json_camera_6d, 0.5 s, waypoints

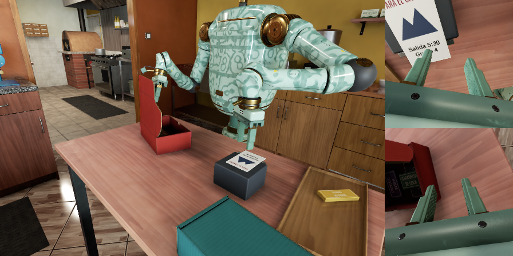R -193 -144 1102, -21 98 -1, -46 -9 88, 40. L 175 46 716, -1 93 37, -29 -35 89, 52. Base. Camera 414, 2 -93 -37
{"right": {"position": [-0.193, -0.144, 1.102], "rotation": [-0.864, -0.192, -0.466, -0.458, -0.087, 0.885], "gripper": 0.040}, "left": {"position": [0.175, 0.046, 0.716], "rotation": [-0.957, 0.103, -0.272, -0.291, -0.355, 0.888], "gripper": 0.052}, "base": [0.000, 0.000, 0.000]}

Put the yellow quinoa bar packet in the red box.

{"right": {"position": [-0.194, -0.144, 1.102], "rotation": [-0.864, -0.191, -0.465, -0.457, -0.088, 0.885], "gripper": 0.040}, "left": {"position": [0.355, 0.084, 0.626], "rotation": [-0.994, 0.037, -0.101, -0.108, -0.371, 0.922], "gripper": 0.052}, "base": [0.000, 0.000, 0.000]}
